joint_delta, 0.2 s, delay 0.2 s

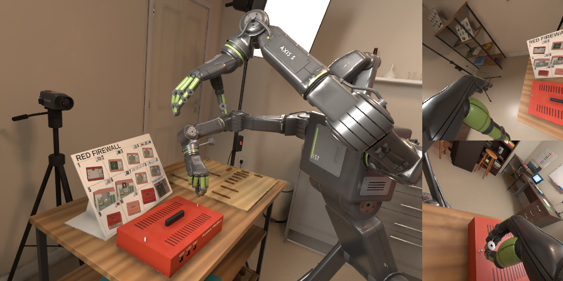R joints 83 41 -92 77 124 -72 -78, 496 -156 131, -2 3 -100, -26 97 3, 11, tips 15 34 124, 24 60 126, 6 60 125, -10 43 56, -22 42 51. L joints 111 23 -69 72 71 -99 44, 579 121 478, 0 0 -100, -100 0 0, 96, tips 15 12 123, 21 -106 124, 4 -106 125, -13 -107 122, -28 -104 102. Torso joints 438. Base. Camera 708 723 568, -25 -93 -25, -97 23 11

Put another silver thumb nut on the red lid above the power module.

R482488490484499519479489t502518494i498489496m500492496r500500500l500500500 L496503500507499502504500 T503 B500500500
